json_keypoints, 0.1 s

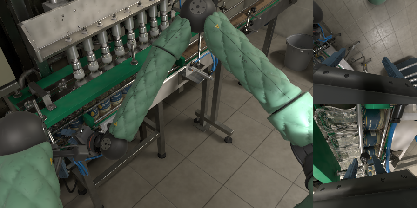R 866 -399 993, 86 -44 -25, -28 0 -96, 42. L 766 -57 1189, 0 0 -100, 0 100 0, 110. Camera 515 264 1770, 4 -72 -69, -100 0 -5
{"right": {"points": [763.4, -346.0, 1023.5, 875.2, -399.4, 1022.7, 857.7, -399.3, 963.4]}, "left": {"points": [766.3, -57.7, 1309.4, 766.0, 7.6, 1189.5, 766.1, -122.4, 1189.2]}}

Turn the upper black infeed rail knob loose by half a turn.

{"right": {"points": [767.8, -348.1, 1021.9, 879.5, -401.8, 1022.0, 862.3, -402.0, 962.6]}, "left": {"points": [765.8, -57.3, 1309.8, 765.4, 8.1, 1190.0, 765.5, -121.9, 1189.6]}}
